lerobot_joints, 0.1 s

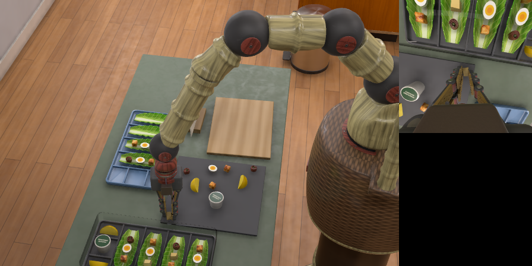R joints -27 44 32 79 0 26 -86, 565 280 893, -1 0 -100, 92 40 -1, 15. Torso joints 422. Base. Camera 46 1314 2316, 27 -67 -69, -93 -37 -1
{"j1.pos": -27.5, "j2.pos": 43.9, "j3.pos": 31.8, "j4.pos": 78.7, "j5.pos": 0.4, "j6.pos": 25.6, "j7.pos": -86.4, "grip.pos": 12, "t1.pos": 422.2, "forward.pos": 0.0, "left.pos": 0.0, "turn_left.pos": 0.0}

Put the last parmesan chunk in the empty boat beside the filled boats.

{"j1.pos": -27.4, "j2.pos": 42.3, "j3.pos": 31.6, "j4.pos": 79.7, "j5.pos": 0.5, "j6.pos": 26.3, "j7.pos": -86.5, "grip.pos": 8, "t1.pos": 422.2, "forward.pos": 0.0, "left.pos": 0.0, "turn_left.pos": 0.0}
